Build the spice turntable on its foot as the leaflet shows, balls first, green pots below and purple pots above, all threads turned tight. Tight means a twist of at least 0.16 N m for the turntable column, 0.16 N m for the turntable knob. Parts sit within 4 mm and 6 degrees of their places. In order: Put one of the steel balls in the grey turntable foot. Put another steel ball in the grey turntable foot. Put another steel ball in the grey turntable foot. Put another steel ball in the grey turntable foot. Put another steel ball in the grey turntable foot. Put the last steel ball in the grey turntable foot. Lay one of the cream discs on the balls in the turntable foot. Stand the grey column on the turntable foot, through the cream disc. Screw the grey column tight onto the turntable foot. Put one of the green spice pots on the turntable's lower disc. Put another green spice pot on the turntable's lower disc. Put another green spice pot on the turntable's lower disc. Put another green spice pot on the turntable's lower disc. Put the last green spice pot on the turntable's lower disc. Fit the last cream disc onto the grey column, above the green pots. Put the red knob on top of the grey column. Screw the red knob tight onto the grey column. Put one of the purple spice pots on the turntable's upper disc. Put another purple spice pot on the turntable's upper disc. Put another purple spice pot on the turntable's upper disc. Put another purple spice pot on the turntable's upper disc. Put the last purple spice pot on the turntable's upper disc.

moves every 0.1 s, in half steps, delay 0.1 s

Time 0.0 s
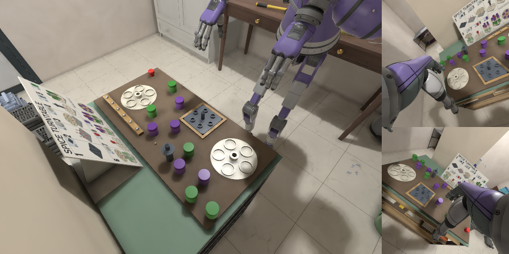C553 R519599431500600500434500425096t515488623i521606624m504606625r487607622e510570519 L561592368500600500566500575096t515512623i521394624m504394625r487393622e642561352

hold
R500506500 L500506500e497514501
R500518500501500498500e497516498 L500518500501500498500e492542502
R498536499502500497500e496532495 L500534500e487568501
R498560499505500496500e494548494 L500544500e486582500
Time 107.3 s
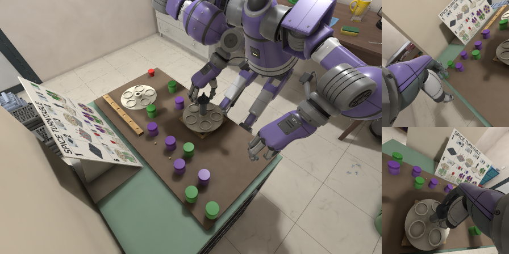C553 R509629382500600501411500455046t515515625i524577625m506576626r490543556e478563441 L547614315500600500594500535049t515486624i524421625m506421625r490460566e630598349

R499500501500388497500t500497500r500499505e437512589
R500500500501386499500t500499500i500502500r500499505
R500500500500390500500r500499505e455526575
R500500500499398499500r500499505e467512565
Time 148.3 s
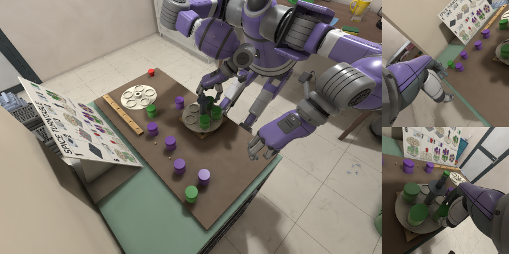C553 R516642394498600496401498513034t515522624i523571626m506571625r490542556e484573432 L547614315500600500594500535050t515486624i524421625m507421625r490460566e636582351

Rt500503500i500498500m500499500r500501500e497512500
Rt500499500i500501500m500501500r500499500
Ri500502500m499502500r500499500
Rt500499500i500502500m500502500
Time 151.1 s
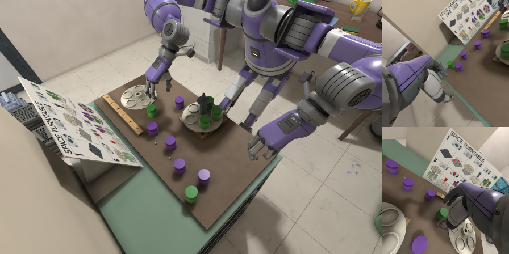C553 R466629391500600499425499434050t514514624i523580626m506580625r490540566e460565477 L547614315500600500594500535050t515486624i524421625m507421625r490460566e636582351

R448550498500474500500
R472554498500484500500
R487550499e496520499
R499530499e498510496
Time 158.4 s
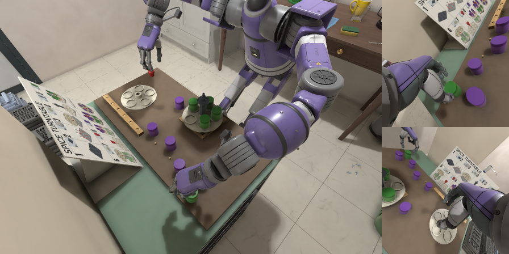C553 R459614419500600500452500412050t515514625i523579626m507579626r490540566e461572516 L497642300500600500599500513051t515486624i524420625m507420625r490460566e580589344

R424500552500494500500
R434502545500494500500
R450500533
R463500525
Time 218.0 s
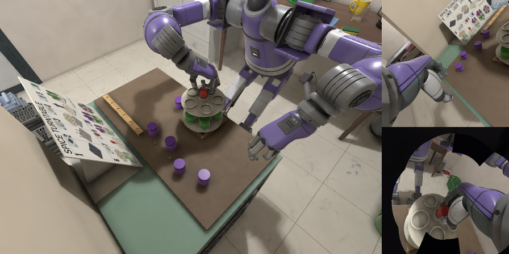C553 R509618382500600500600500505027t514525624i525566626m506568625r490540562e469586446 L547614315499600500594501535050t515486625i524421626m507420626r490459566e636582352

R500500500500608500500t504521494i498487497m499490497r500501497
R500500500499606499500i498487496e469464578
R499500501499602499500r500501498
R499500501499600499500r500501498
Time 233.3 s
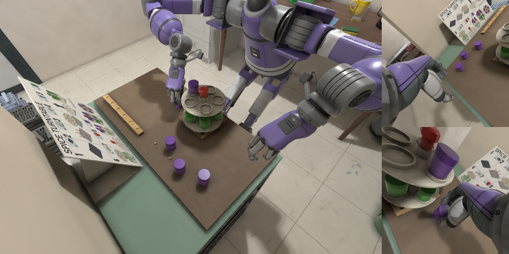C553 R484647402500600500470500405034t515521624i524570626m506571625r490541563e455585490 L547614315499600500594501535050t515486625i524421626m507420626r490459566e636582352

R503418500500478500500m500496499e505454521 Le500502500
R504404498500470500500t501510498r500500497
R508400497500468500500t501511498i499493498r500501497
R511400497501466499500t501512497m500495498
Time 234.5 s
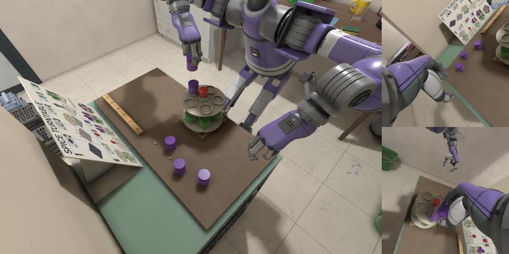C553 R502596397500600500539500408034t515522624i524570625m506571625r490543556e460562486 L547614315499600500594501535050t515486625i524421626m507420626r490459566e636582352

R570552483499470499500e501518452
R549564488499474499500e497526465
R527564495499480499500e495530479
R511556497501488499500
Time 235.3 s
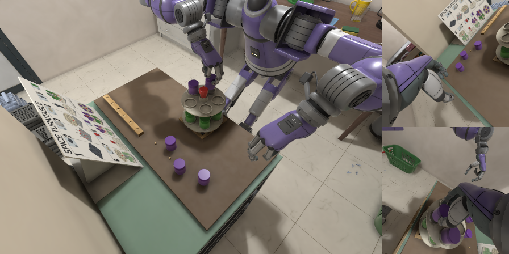C553 R516614393500600500561500421034t515522624i524570625m506571625r490543556e459570473 L547614315499600500594501535050t515486625i524421626m507420626r490459566e636582352

R501510501499500501500
R501518501
R499520501
R499518501
R500514500
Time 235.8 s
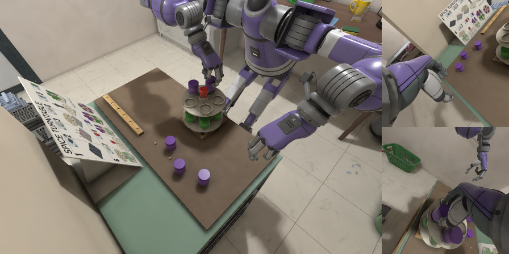C553 R516617394500600500561500421034t515522624i524570625m506571625r490543556e459571474 L547614315499600500594501535050t515486625i524421626m507420626r490459566e636582352

R500508500
R500504500t500512498
R500504500t500509499i500494499m500496499
Rt500503500i500498500m500499500
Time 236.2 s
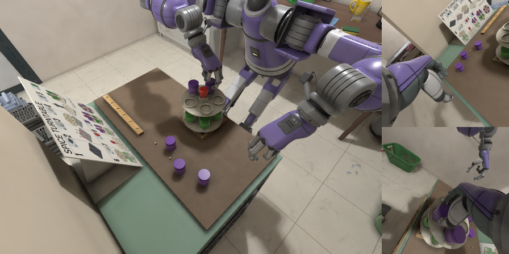C553 R516619394500600500561500421034t515522624i524570625m506571625r490543556e459572474 L547614315499600500594501535050t515486625i524421626m507420626r490459566e636582352

Rt501500500i500501500m500501500
Rt501499500i499502500m500502500
Rt501498500i500502500m500502500
Rt500498500i500503500m500503500
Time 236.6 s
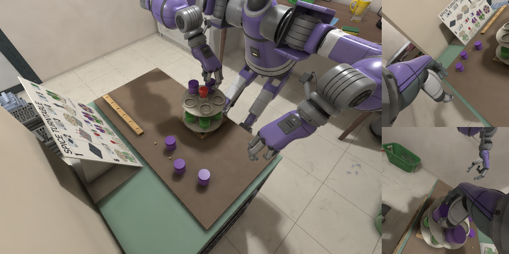C553 R516619394500600500561500421037t515520624i524572626m506572625r490543556e459573473 L547614315499600500594501535050t515486625i524421626m507420626r490459566e636582352

Rt500496500i500504500m500504500
Rt500497500i500505500r500499502
Rr500499505
Rm500501500r500498508
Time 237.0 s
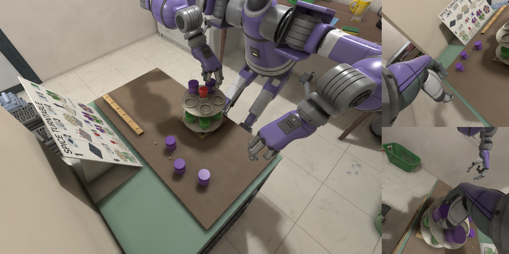C553 R516619394500600500561500421044t515517624i524576626m506576625r490542556e459573473 L547614315499600500594501535050t515486625i524421626m507420626r490459566e636582352

Rm500501500
Rr500499505
R500486500
R499464499r500500502
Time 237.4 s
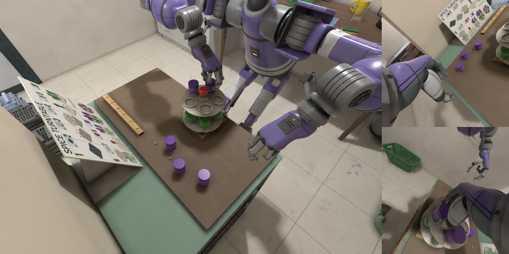C553 R516619394500600500561500421046t515516624i524578626m506577625r490540564e459573473 L547614315499600500594501535050t515486625i524421626m507420626r490459566e636582352

R488448486500504500500e507472498
R472440466500510500500e511470488
R454450444500516500500t500498500i500502500m500503500e513478474
R441472429500518500500e513490466
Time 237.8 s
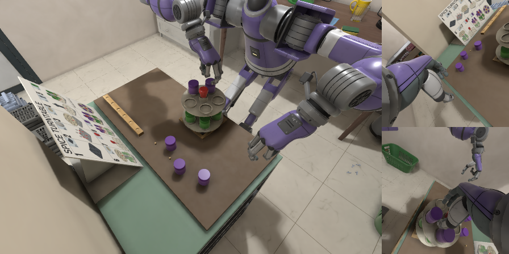C553 R513610390500600499558500419046t515516624i524578626m506577625r490540566e460568473 L547614315499600500594501535050t515486625i524421626m507420626r490459566e636582352

R432488420500522500500m500502500e513498460
R432498420500522500500e514504456
R431500419499524501500e517504453
R431502419499524501500e521504448
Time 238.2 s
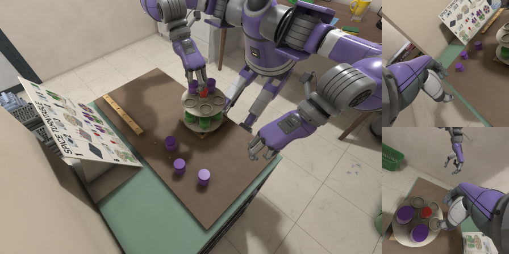C553 R500605374500600500546500411050t515514624i524579626m506580625r490540566e463567464 L547614315499600500594501535050t515486625i524421626m507420626r490459566e636582352

R432510420499524501500e523506445
R433526422499526501500e525514444
R444550434499524501500e520526453
R457574449499524501500e512536467
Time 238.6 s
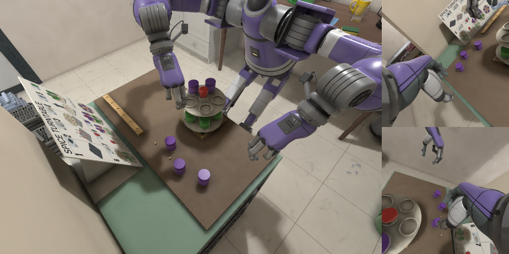C553 R485608358500600500529500404050t515514624i524579626m506580625r490540566e468569453 L547614315499600500594501535050t515486625i524421626m507420626r490459566e636582352

R470594464499524501500e505538474
R481600477499522501500e501540484
R488596486499518501500e498538493
R493588493499516501500e498532493
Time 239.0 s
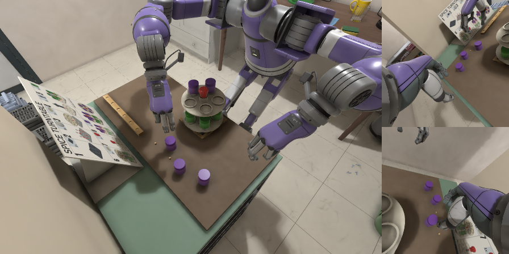C553 R479625349500600501513500401050t515514624i524579626m506580625r490540566e470576447 L547614315499600500594501535050t515486625i524421626m507420626r490459566e636582352

R498570496499510501500e500522497
R501556499500506500500
R500534500
hold
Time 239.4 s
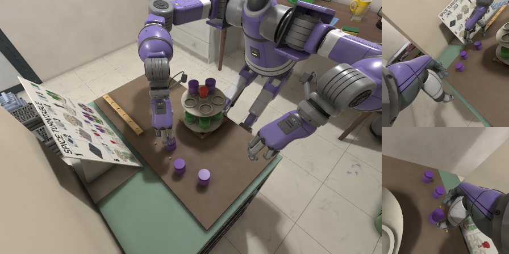C553 R478640348500600500505500400050t515514624i524579626m506580625r490540566e470582446 L547614315499600500594501535050t515486625i524421626m507420626r490459566e636582352

hold
R500500500
hold
R500508500
R500520500
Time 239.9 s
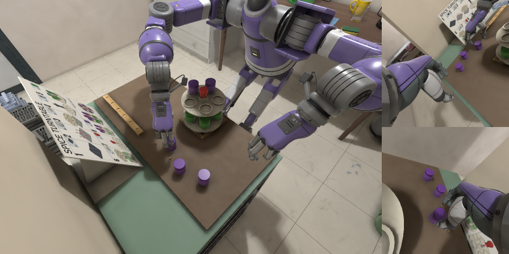C553 R478642348500600500504500400050t515514624i524579626m506580625r490540566e470583446 L547614315499600500594501535050t515486625i524421626m507420626r490459566e636582352

R499528499499500501500
R499528499t500501500i500499500
R500524500t500506500i500495500m500495500
R500516500
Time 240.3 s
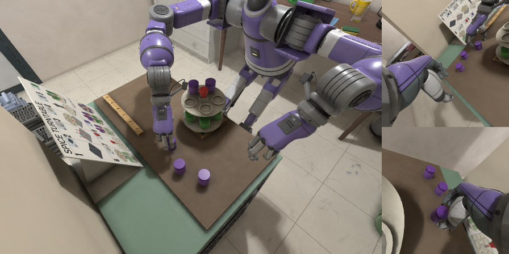C553 R477647348499600500504500400050t515514624i524579626m506580625r490540566e470586445 L547614315499600500594501535050t515486625i524421626m507420626r490459566e636582352

R500508500i500494500m500495500
Rt500504500i500494500m500495500
Rt500504500i500494500m500495500
Rt500504500i500494500m500495500
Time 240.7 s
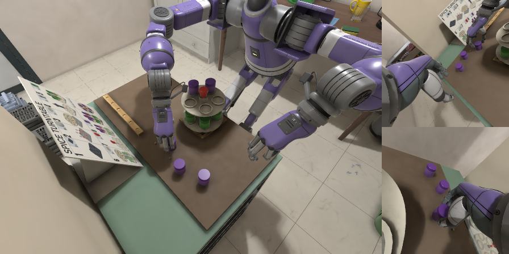C553 R477649348499600500504500400038t515520624i524572626m506574625r490540566e470587445 L547614315499600500594501535050t515486625i524421626m507420626r490459566e636582352

Rt500499500i499499500m500495500
Rt500503499i499497499m500499499
Rt501508499i499495499m500498499r500500498
R500488500500502500500t501514497i499494498m500497498r500500497
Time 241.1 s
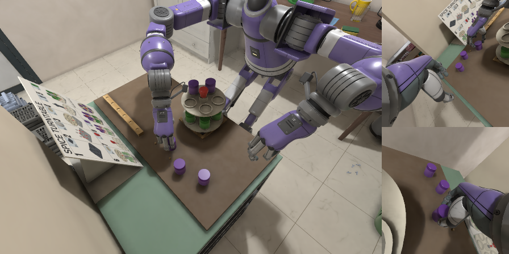C553 R477649348499600500504500400036t515519625i524570626m506570625r490540566e470587445 L547614315499600500594501535050t515486625i524421626m507420626r490459566e636582352

R501470501i499494499m500496499
R501444501500504500500t501513498i499493499m500495499r500500497
R501424501501508499500t501512498i499492499r500500497e502450504
R503410503501510499500
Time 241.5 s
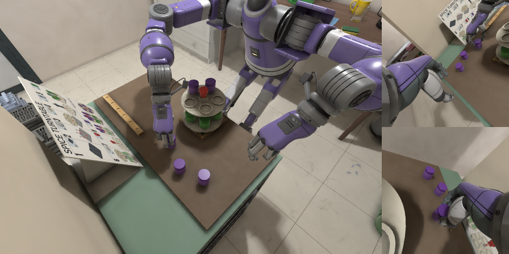C553 R477643348499600500503500400033t515522624i524570626m506571625r490540563e469584446 L547614315499600500594501535050t515486625i524421626m507420626r490459566e636582352

R507400504500512500500i499492498r500500497
R512398508500512500500
R516398512500514500500e509438511
R525402518500514500500r500501498e512434514
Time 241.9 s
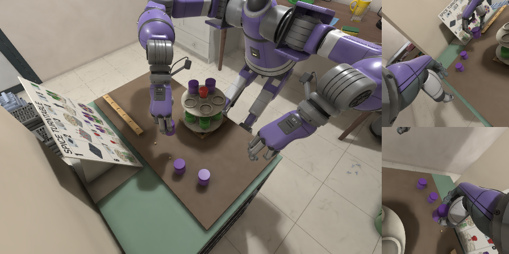C553 R479623349500600500494500400033t515522624i524570626m506570625r490540559e470572448 L547614315499600500594501535050t515486625i524421626m507420626r490459566e636583351

R535406521500514500500e515434516
R549424532501514499500e512440522
R565446544501516499500r500501498e511444526
R576470554501516499500e508454527
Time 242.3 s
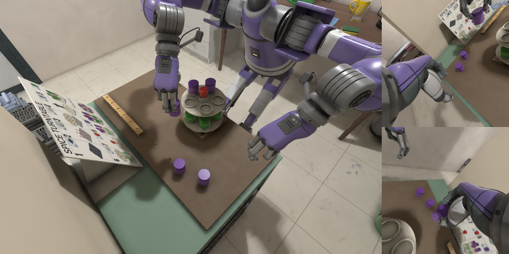C553 R486604354500600499484499401033t515522624i524570626m506570625r490541557e473559452 L547614315499600500594501535050t515486625i524421626m507420626r490459566e636582352

R580490555501514499500e501476523
R584500556500514500500e496496510
R586504558501514501500e500500500
R581510556501514499500e500508492
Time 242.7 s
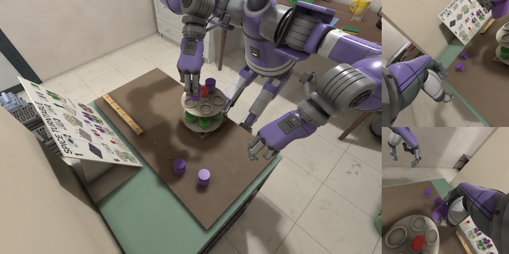C553 R503600366500600499473499404033t515522624i524570626m506570625r490542556e473552456 L547614315499600500594501535050t515486625i524421626m507420626r490459566e636582352

R577520552501512499500e505506486
R564536543501510499500e511502483
R545550528503508500500e511504480
R526550516501506499500e505510483
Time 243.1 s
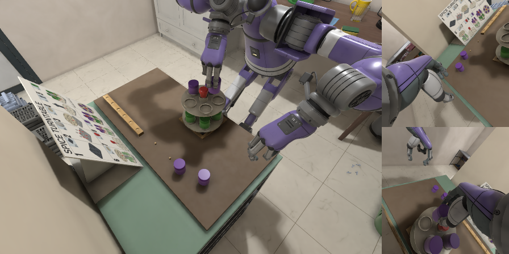C553 R519605377500600499464499407033t515522624i524570626m506570625r490542556e474553454 L547614315499600500594500535050t515486625i524421626m507420626r490459566e636582352

R513546509
R504530504
hold
hold
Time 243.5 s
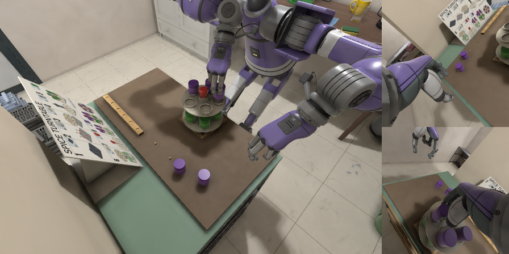C553 R523614379501600500461500408033t515522624i524570626m506570625r490542556e474555451 L547614315499600500594501535050t515486625i524421626m507420626r490459566e636582352

hold
R498508496501500501500
R497518494
R497520497
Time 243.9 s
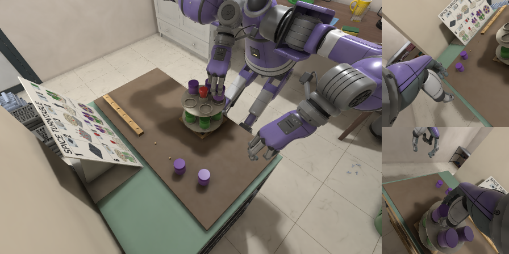C553 R523615379500600500462500408033t515522624i524570626m506570625r490542556e474556451 L547614315499600500594501535050t515486625i524421626m507420626r490459566e636582352

R499516499
R500512500
R501510501
R500506500
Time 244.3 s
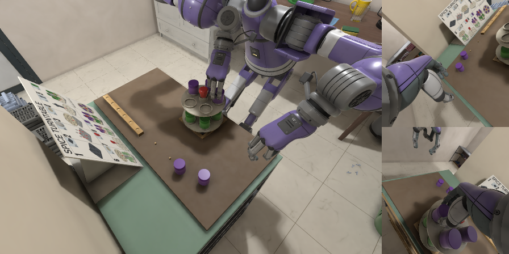C553 R522618379500600500462500408033t515522624i524570626m506570625r490542556e474558450 L547614315499600500594501535050t515486625i524421626m507420626r490459566e636582352

R500504500t500509498i500495499m500496499r500501500
Rt500503500i500498500m500499500
Rt500499500i500501500m500501500r500499500
Rt500499500r500499500
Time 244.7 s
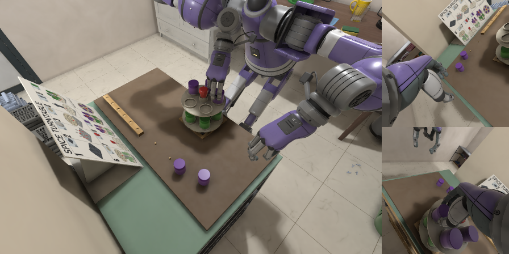C553 R522619379500600500462500408035t514521625i524570626m506570625r490543556e474558450 L547614315499600500594501535050t515486625i524421626m507420626r490459566e636582352

Rt500499500i500502500m500502500
Rt500498500i500503500m500503500
Rt501495500i500507500m500506500r500500502
Rt501496500r500499505
Rt500498500i500503500r500498506
Rr500498506
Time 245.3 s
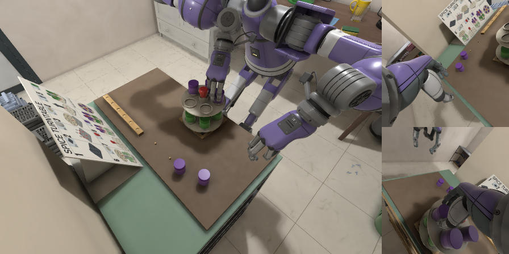C553 R522619379500600500462500408046t515516625i524577626m506576625r490542558e474558450 L547614315499600500594501535050t515486625i524421626m507420626r490459566e636582352

R500500500500502500500t500501500r500500505 L486510501500502500500
R500498500r500500504 L467524500500506500500
R497480500 L446540499500514500500
R494458503e502476515 L432550500500520500500
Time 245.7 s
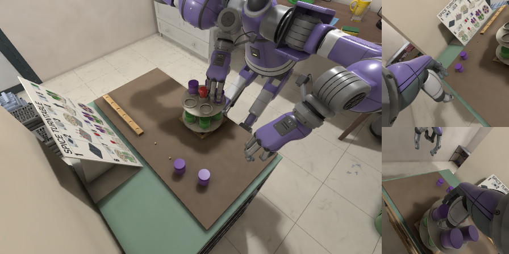C553 R522619379500600500461500408046t515516625i524577626m506578625r490540565e474558449 L544616315499600500594501533050t515486625i524421626m507420626r490459566e634582350

R472448518e487474540 L424554500500522500500
R445450536t500499500i500501500m500501500e470484568 L419556499500524500500
R420466551t500498500i500502500m500502500e456500588 L417560502500526500500
R409484557500502500500e453512598 L418560500499526499500
